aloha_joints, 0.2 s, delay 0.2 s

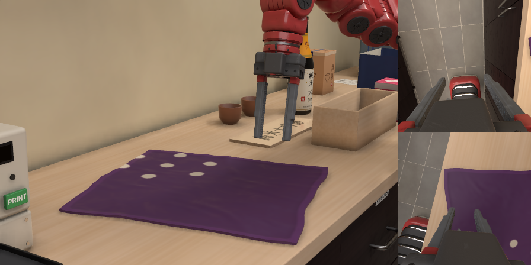R joints 6 14 28 19 56 -36 -24, 609 -417 141, 27 6 -96, 15 -99 -2, 40. L joints 10 34 -22 -2 7 -30 33, 659 -49 193, 0 0 -100, 0 -100 0, 80. Torso joints 796. Camera 1584 56 407, -82 -52 -24, -54 84 1
[0.173, 0.586, -0.380, -0.040, 0.126, -0.516, 0.576, 1.00, 0.099, 0.246, 0.483, 0.330, 0.971, -0.634, -0.426, 0.50, 0.796]

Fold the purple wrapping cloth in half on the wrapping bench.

[0.174, 0.587, -0.380, -0.039, 0.128, -0.518, 0.575, 1.00, 0.001, 0.239, 0.457, 0.318, 0.986, -0.553, -0.445, 0.44, 0.795]
